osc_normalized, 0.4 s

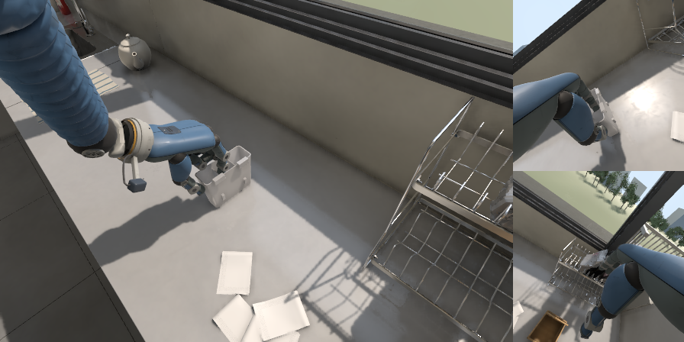R 727 -133 1346, 0 0 -100, 100 0 0, 154, tips 26 -17 196, 37 167 199, 7 168 200, -22 168 194. L 726 469 948, 14 0 -99, -99 0 -14, 24, tips 27 -40 198, 28 -111 200, 11 -69 114, -18 -64 101. Camera 503 -9 1523, 42 52 -74, 73 -68 -7

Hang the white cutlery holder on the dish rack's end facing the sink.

[0.000, 0.000, 0.000, 0.000, 0.000, 0.000, -1.00, 0.000, 0.000, 0.000, 0.000, 0.000, 0.000, 0.000, 0.000, 0.000, 0.000, 0.000, 0.000, 0.014, -0.031, 0.304, 0.000, 0.000, 0.000, 0.88, 0.000, 0.000, 0.000, 0.000, 0.000, 0.000, 0.001, -0.003, -0.044, 0.000, -0.009, -0.038]
